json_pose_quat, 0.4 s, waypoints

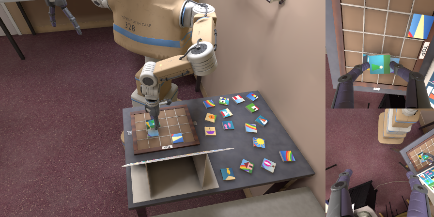R 352 -210 434, 0 0 -100, 0 100 0, 126, tips 0 -74 146, 0 74 147. L 375 216 55, -1 0 -100, 68 74 0, 45, tips 0 31 146, 0 -31 146. Base. Camera 893 550 860, -58 -32 -75, -47 88 -1
{"right": {"position": [0.352, -0.210, 0.434], "rotation": [0.000, 0.000, -1.000, 0.000], "gripper": 0.126, "thumb": [0.000, -0.074, 0.146], "index": [0.000, 0.074, 0.147]}, "left": {"position": [0.375, 0.216, 0.055], "rotation": [0.003, -0.363, -0.932, 0.000], "gripper": 0.045, "thumb": [0.000, 0.031, 0.146], "index": [0.000, -0.031, 0.146]}, "base": [0.000, 0.000, 0.000]}

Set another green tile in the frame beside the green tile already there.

{"right": {"position": [0.352, -0.211, 0.434], "rotation": [0.000, 0.000, -1.000, -0.001]}, "left": {"position": [0.397, 0.151, 0.044], "rotation": [-0.003, -0.434, -0.901, 0.000], "gripper": 0.030, "thumb": [0.000, 0.019, 0.143], "index": [0.000, -0.013, 0.143]}}
